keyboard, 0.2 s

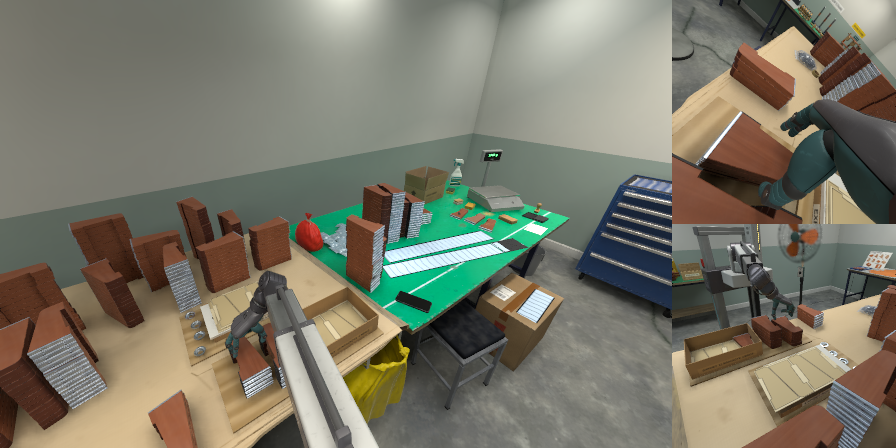R -286 762 575, 0 100 0, -85 0 -53, 77, tips 15 1 122, 24 93 122, 6 94 123, -8 31 78, -18 32 70. Base. Camera 904, 0 48 88, 100 0 0

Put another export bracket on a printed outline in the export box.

> a5 f21 s4
